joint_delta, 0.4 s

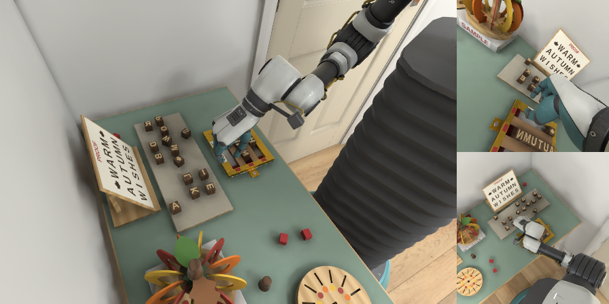R joints -14 18 112 0 -63 29, 372 -342 66, 0 -1 -100, 95 -33 1, 14, tips 15 26 124, 15 67 125, 7 44 69, -10 40 62, -21 39 56. Torso joints 438. Base. Camera 707 -90 597, -50 -38 -78, -68 73 8

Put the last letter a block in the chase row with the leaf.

R697458316516496411501t500500500i499500500m500500503r500500503l500500503 B500500500
